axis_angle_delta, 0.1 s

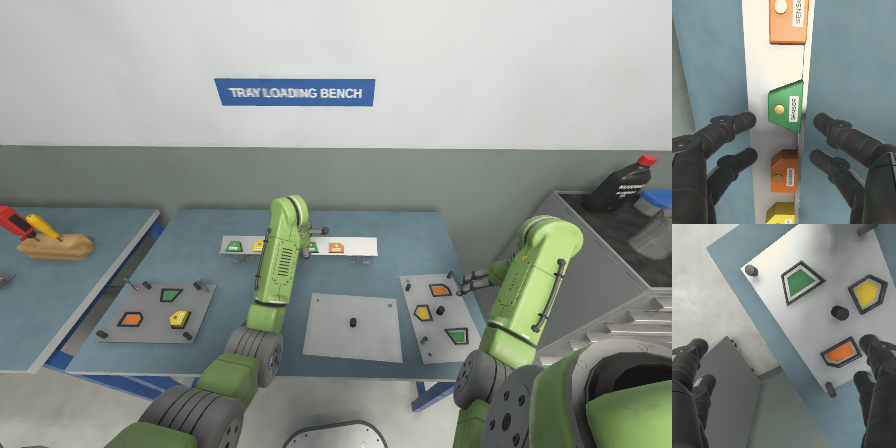R 376 -461 138, 0 0 -100, 57 82 0, 126, tips 18 -74 147, 18 74 147, -18 74 147, -18 -74 147. L 644 37 122, 39 -6 -92, -91 13 -39, 48, tips 19 32 147, 18 -32 147, -18 -32 147, -18 32 147. Base. Camera 114 -11 746, 70 -8 -71, -12 -99 0

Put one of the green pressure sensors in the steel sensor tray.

right position: 0.0 0.0 0.0; middle: 0.0 0.0 0.0; ring: 0.0 0.0 0.0
left position: 0.0 0.2 0.0; gripper: 4.9; thumb: 0.0 0.0 0.0; index: 0.0 0.0 0.0; middle: 0.0 0.0 0.0; ring: 0.0 0.0 0.0
base: 0.0 0.0 0.0
